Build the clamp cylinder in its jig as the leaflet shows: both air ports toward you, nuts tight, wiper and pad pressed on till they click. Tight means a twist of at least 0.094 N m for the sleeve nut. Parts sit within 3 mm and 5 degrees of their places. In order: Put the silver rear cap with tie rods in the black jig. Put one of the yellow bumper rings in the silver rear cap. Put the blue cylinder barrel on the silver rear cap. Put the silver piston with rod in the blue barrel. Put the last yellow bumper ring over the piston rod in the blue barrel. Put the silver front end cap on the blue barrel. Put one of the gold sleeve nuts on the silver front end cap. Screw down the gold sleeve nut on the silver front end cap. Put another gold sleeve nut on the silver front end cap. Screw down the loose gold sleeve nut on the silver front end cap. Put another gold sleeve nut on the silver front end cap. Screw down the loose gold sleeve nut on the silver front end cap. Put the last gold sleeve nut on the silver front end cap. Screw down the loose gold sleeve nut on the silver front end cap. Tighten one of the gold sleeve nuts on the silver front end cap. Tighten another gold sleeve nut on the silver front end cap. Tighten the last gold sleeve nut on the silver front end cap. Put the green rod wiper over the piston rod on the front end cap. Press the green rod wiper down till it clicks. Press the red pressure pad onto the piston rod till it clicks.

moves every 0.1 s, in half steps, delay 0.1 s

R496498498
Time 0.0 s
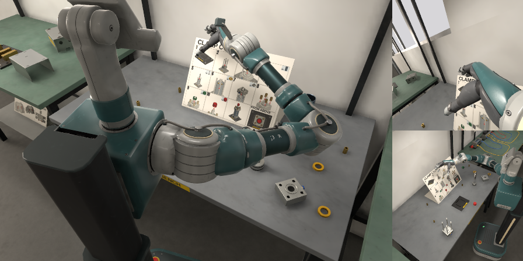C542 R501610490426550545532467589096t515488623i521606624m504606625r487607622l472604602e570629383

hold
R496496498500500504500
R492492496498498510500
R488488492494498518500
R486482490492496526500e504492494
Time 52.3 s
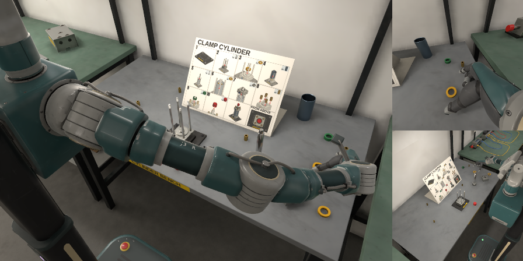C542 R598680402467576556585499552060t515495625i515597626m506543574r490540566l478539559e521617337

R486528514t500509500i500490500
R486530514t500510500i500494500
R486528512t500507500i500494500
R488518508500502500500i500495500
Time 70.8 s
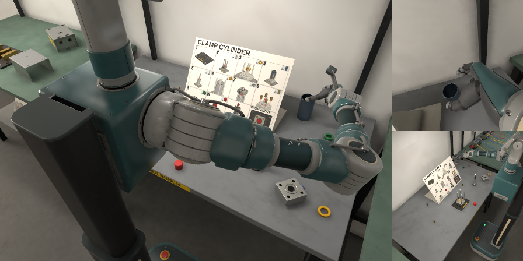C542 R607660468460562567585499552080t515499624i524594625m506594625r490540566l479539560e573619347

R484534516500502500500
R482542522
R482544522
R484536520
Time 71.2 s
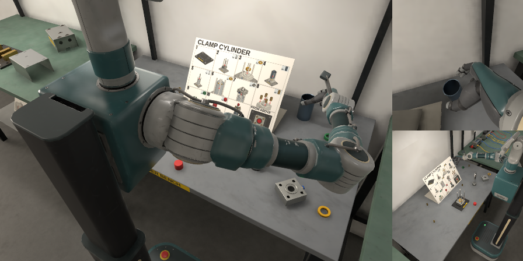C542 R604667471460562567586499552080t515499624i524594625m506594625r490540566l479539560e572622350

R488524514
R492512508
R494504502
R496500500
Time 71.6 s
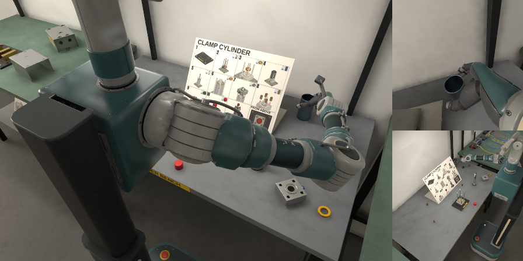C542 R603672474460562567586499552080t515499624i524594625m506594625r490540566l479539560e570626354

hold
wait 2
Rt500506500i500494500m500495500
hold
Rt500506500i500494500m500495500
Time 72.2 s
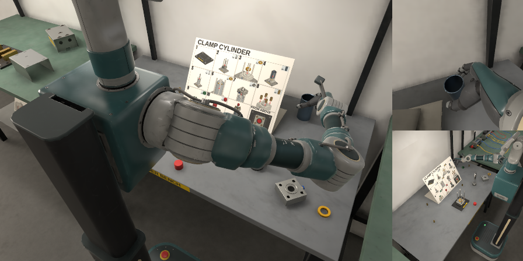C542 R603672474460562567586499552071t515504624i524590625m506590625r490540566l479539560e570626354

Rt500506500i500494500m500495500
Rt500505500i500494500m500495500
Rt500505500i500495500m500495500
Rt500505500i500495500m500495500
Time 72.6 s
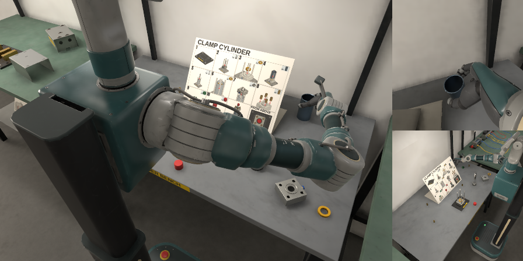C542 R603672474460562567586499552059t515510624i524583625m506585625r490540566l479539560e570626354

Rt500505500i500495500m500495500
Rt500504500i500495500m500495500
Rt500499500i500495500m500495500
Ri500501500m500495500
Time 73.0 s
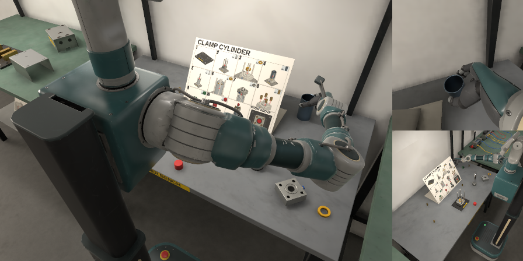C542 R603672474460562567586499552051t515512624i524578625m506579626r490540566l479539560e570626354

Rt501513499i499495500m500495499r500500499l500500499
Rt502529495i499489498m500491497r500500497l500500497
Rt503538490i499483497m500485495l501500497
Rr500500497
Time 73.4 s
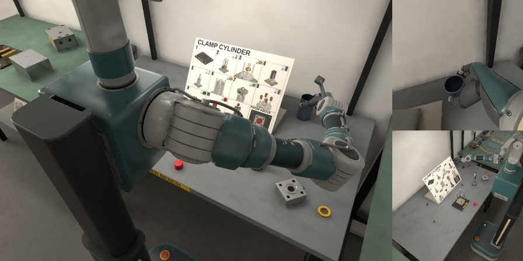C542 R603672474460562567586499552047t515515624i524577625m506578625r490540564l479539557e570626354

Rt503536490i498480496m499481495r500500497l501501498
Rl501500498
Rr500500497l500500498
Ri498481496l500500498
Rr500501497l500500498
hold
Rr500501498l500501498
